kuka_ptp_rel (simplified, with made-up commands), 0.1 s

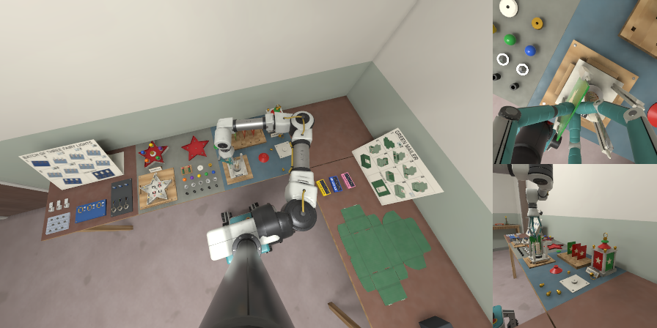R joints 90 30 -99 104 -93 82 -14, 439 -24 181, 0 -1 -100, -3 -100 1, 0, tips 0 -7 199, 5 2 199, -4 2 199. Torso joints 425. Base. Camera 38 -22 1144, 35 -10 -93, -28 -96 0

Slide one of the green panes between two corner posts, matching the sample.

PTP_REL {A1 -0.15, A2 -0.05, A3 -0.81, A4 -0.28, A5 -0.32, A6 -0.85, A7 -0.13}
GRIP(22.4)
SET_torso({t1 -1.7})
